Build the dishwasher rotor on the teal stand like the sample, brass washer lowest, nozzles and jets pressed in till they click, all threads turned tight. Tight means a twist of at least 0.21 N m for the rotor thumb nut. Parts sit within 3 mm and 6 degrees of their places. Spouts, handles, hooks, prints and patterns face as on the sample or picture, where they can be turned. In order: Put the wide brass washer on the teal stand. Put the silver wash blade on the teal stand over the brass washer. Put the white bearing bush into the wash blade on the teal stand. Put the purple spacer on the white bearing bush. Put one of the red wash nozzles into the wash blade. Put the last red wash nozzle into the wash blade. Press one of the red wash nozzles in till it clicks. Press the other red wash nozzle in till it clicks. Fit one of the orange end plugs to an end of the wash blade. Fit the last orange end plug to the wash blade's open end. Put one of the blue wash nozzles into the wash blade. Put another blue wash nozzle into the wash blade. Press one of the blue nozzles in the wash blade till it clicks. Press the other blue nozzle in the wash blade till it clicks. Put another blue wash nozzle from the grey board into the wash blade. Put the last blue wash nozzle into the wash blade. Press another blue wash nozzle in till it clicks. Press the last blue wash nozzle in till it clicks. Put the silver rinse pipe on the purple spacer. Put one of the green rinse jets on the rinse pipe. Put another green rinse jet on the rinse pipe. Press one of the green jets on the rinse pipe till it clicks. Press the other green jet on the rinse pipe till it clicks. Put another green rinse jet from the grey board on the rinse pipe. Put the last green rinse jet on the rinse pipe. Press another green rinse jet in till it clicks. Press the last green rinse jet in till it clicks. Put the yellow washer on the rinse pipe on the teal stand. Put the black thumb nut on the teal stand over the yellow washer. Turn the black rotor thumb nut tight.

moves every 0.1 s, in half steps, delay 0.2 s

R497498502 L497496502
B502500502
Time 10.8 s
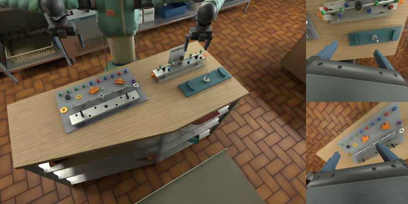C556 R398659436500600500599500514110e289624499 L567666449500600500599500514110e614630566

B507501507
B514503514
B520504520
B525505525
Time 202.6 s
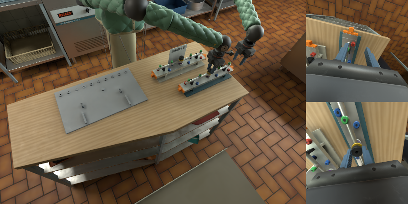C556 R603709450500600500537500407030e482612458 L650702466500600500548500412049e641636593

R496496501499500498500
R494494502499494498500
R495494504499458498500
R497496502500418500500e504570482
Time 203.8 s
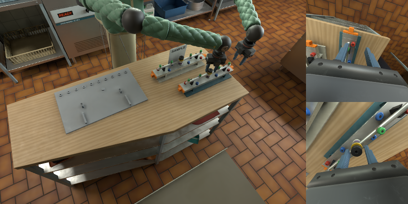C556 R603709450500600500600500510044e478624451 L650702466500600500548500412049e641635593

R497496502498396501500e517532510
R497496502498398501500
R497496502500396500500e516534508
R496498501500394500500
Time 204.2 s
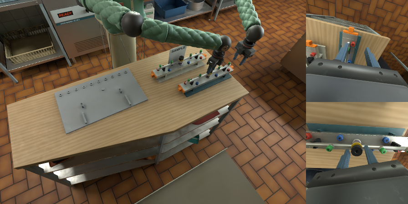C556 R603709450500600500564500576044e477628450 L650702466500600500548500412049e641635593

R497496500500394500500e517532510
R498496501500394500500
R497496502499394498500e516530508
R496498501499396498500
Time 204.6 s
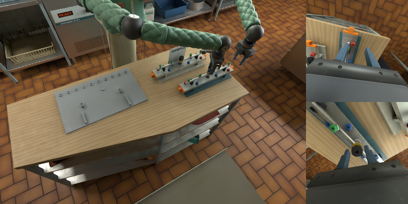C556 R603709450500600500493500600044e477631449 L650702466500600500548500412049e641636593

R497496500500396500500e519524513
R497498502498396501500
R497496502498394501500e517526513
R496496501500396500500e515524511
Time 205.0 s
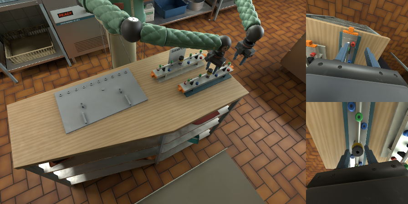C556 R603709449500600500425500566044e476634448 L650702466500600500548500412049e641636593

R498496501500396500500
R497498502499394498500e514528509
R497496502500394500500
R496496501500394500500e517518513
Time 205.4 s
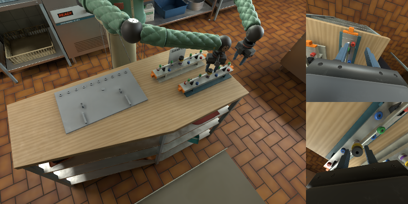C556 R603709450500600500400500495044e476637448 L650702466500600500548500412049e641636593

R497498502500394500500
R498496501499396498500
R498496501500418500500e518520514
R497496502500442500500
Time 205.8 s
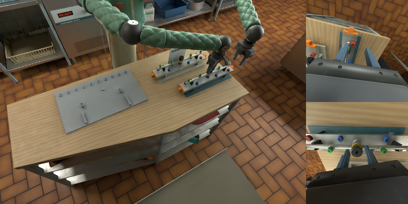C556 R603709450500600500433500426044e476638447 L650702466500600500548500412049e641636593

R497496502500470500500
hold
hold
R498496501500500500460
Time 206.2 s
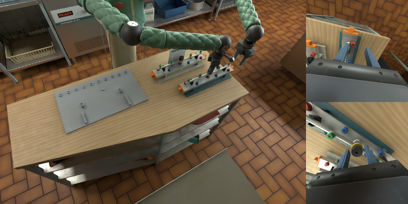C556 R603709450500600500473500404044e475640447 L650702466500600500548500412049e641636593

R498496501500500500460
R497496502499500498460
R496496501499500498460
hold
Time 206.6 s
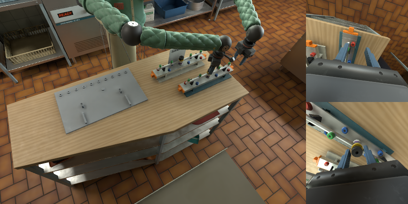C556 R603709450500600500473500404031e476640447 L650702466500600500548500412049e641636593

R496496501500500500500
R496496501500508500500
R496496501500544500500e518510514
R496498501500582500500
R496498501500604500500e519506516
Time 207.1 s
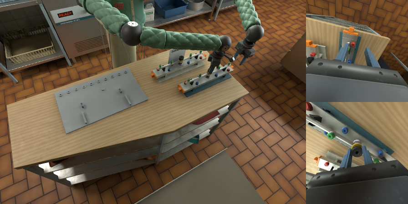C556 R603709450500600500471500404030e475640447 L650702466500600500548500412049e641636593

R497498502500608500500
R497496502500606500500e519506516
R497496502502606499500e521504515
R497496502502606499500
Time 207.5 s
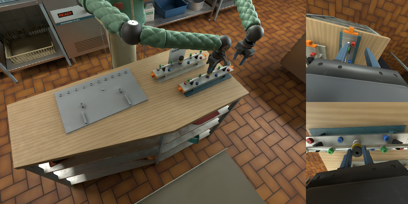C556 R603709449500600500417500444030e476638447 L650702466500600500548500412049e641636593

R498496504500604500500e520502517
R498496504500608500500
R500496503500606497500e521502515
R500498503502608499500
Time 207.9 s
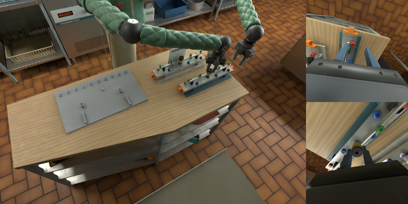C556 R603709449500600500402500519030e476636448 L650702466500600500548500412049e641636593

R500498503500606500500e519508516
R501496502499608498500e519502516
R501496502500606497500
R503496500500606497500e519502516
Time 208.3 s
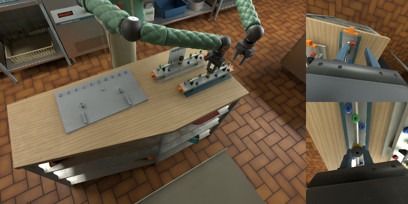C556 R602709450500600500445500583030e476634448 L650702466500600500548500412049e641636593

R503496500499606498500
R503496500499606498500e520500517
R503496500499608498500
R502496499499608498500e519502516
